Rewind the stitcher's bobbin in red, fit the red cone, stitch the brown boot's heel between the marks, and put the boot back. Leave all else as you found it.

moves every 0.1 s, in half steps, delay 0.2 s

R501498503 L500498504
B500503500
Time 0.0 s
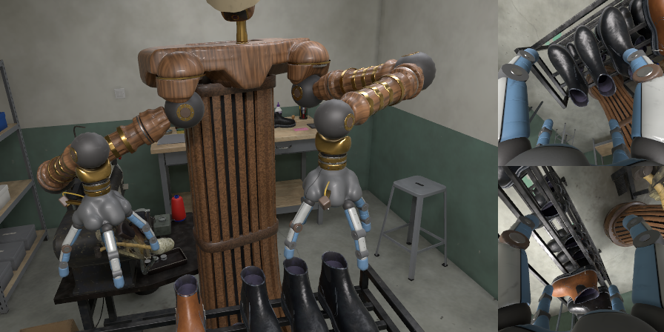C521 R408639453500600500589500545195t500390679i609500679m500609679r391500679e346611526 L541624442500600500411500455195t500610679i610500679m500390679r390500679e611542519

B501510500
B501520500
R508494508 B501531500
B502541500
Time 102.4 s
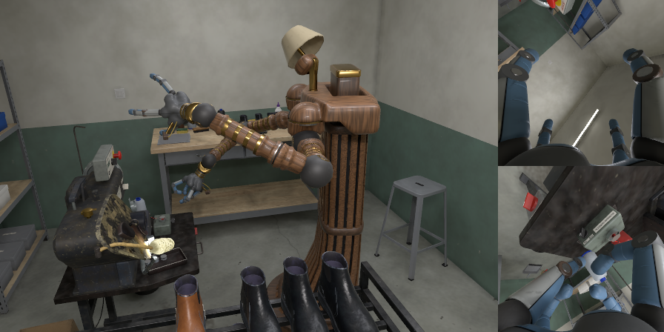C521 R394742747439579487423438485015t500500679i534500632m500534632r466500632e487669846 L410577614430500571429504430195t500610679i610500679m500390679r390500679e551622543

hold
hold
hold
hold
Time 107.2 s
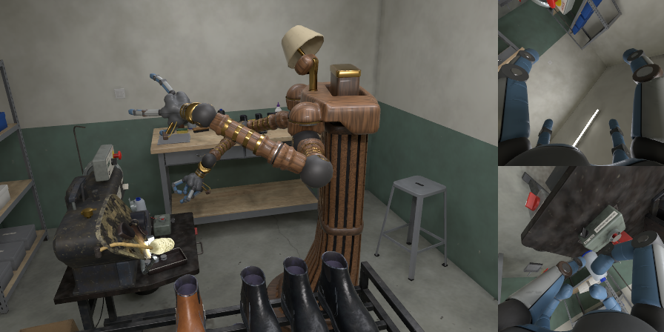C521 R394742747440579488422439485015t500500679i534500632m500534632r466500632e486668846 L409577614430500571429504430195t500610679i610500679m500390679r390500679e551622543

hold
hold
hold
hold
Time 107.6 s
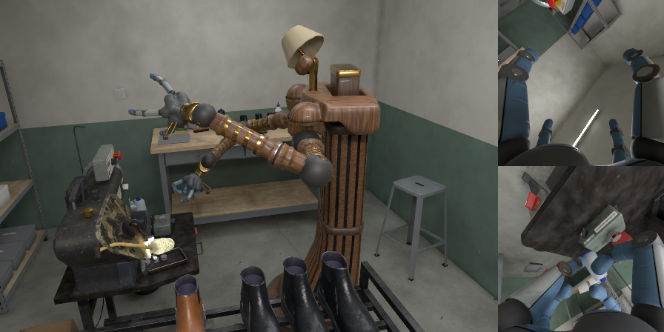C521 R394742747440579488422439485015t500500679i534500632m500534632r466500632e486668846 L409577614430500571429504430195t500610679i610500679m500390679r390500679e551622543

hold
hold
hold
hold
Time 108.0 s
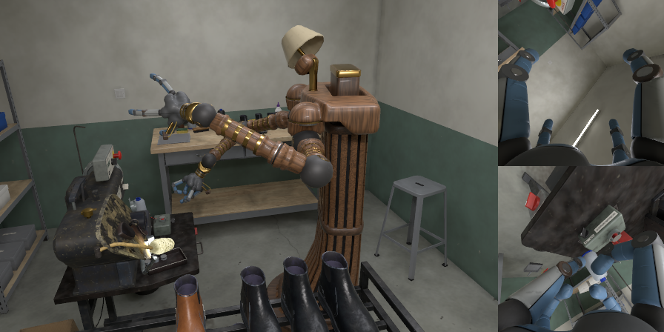C521 R394742747440579488422439485015t500500679i534500632m500534632r466500632e486668846 L409577614430500571429504430195t500610679i610500679m500390679r390500679e551622543

hold
hold
hold
hold
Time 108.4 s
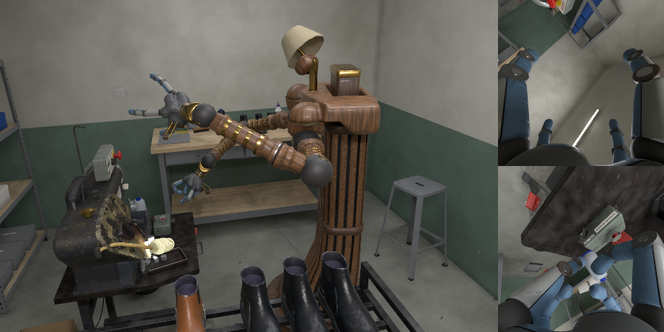C521 R394742747440579488422439485015t500500679i534500632m500534632r466500632e486668846 L409577614430500571429504430195t500610679i610500679m500390679r390500679e551622543

hold
hold
hold
hold
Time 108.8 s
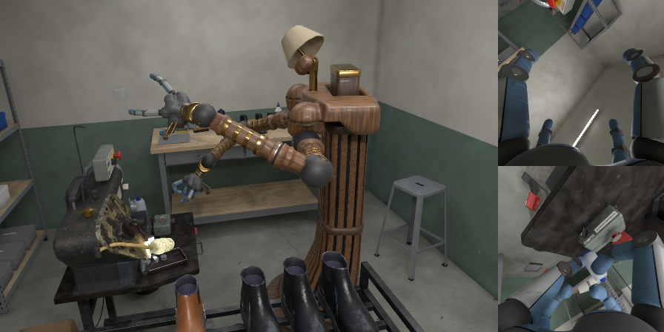C521 R394742747440579488422439485015t500500679i534500632m500534632r466500632e486668846 L409577614430500571429504430195t500610679i610500679m500390679r390500679e551622543

hold
hold
hold
hold
